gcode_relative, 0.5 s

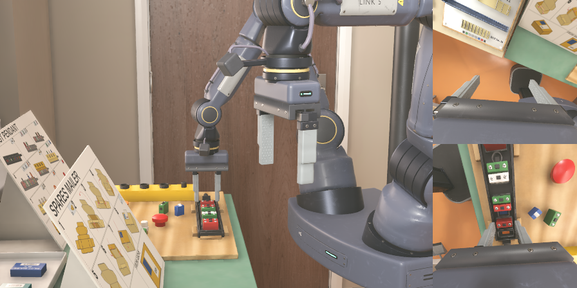R 304 -357 57, 0 0 -100, 95 -31 0, 43. L 449 369 318, 0 0 -100, 0 -100 0, 110. Base. Camera 841 1131 523, -35 -92 -20, -93 36 0

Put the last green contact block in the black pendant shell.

T1 G91 G1 X33.8 Y-11.4 Z18.9 A-0.1 B0.0 C-33.2 S45.7
